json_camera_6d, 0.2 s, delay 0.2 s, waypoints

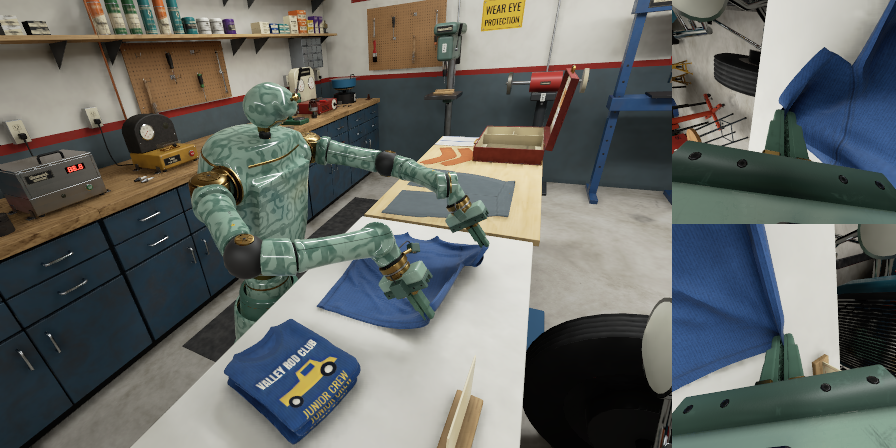R 214 208 793, 57 81 11, 67 -39 -64, 3. L 444 57 1019, 57 82 9, -66 39 64, 3. Base. Camera 631, -8 -89 -45
{"right": {"position": [0.214, 0.208, 0.793], "rotation": [0.478, -0.437, 0.762, 0.666, -0.386, -0.639], "gripper": 0.003}, "left": {"position": [0.444, 0.057, 1.019], "rotation": [-0.487, 0.423, -0.765, -0.662, 0.392, 0.638], "gripper": 0.003}, "base": [0.000, 0.000, 0.000]}

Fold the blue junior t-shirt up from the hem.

{"right": {"position": [0.214, 0.209, 0.793], "rotation": [0.478, -0.437, 0.762, 0.664, -0.387, -0.639], "gripper": 0.000}, "left": {"position": [0.444, 0.058, 1.019], "rotation": [-0.485, 0.425, -0.764, -0.670, 0.381, 0.637], "gripper": 0.000}, "base": [0.020, 0.000, 0.000]}
